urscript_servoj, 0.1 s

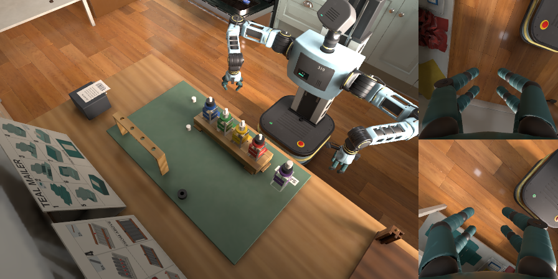R joints 106 78 -103 124 -85 101 96, 354 -326 599, -14 -13 -98, -65 76 0, 46, tips 19 -31 131, 19 31 131, -19 31 131, -19 -31 131. L joints 124 80 -117 113 -82 94 -131, 409 364 626, -1 0 -100, -95 -30 1, 30, tips 18 23 131, 19 -23 131, -19 -24 132, -19 23 131. Torso joints 304. Base. Camera 1221 362 1659, -40 -40 -83, -71 70 1
servoj([1.8564, 1.3583, -1.7936, 2.1720, -1.4761, 1.7715, 1.6757]) # right
rq_move(151) # right
set_thumb([0.019, -0.031, 0.131]) # right
set_index([0.019, 0.031, 0.131]) # right
set_middle([-0.019, 0.031, 0.131]) # right
set_ring([-0.019, -0.031, 0.131]) # right
servoj([2.1671, 1.3963, -2.0440, 1.9742, -1.4300, 1.6433, -2.2788]) # left
rq_move(186) # left
set_thumb([0.018, 0.023, 0.131]) # left
set_index([0.019, -0.023, 0.131]) # left
set_middle([-0.019, -0.024, 0.132]) # left
set_ring([-0.019, 0.023, 0.131]) # left
set_torso([0.304])
set_base([0.000, 0.000, 0.0000])

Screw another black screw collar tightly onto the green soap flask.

servoj([1.7580, 1.1906, -1.8510, 2.2681, -1.4024, 1.7932, 2.0620]) # right
rq_move(150) # right
servoj([2.1664, 1.3965, -2.0444, 1.9739, -1.4303, 1.6422, -2.2792]) # left
rq_move(185) # left
set_thumb([0.018, 0.024, 0.131]) # left
set_index([0.019, -0.024, 0.131]) # left
set_middle([-0.019, -0.024, 0.131]) # left
set_ring([-0.019, 0.024, 0.131]) # left
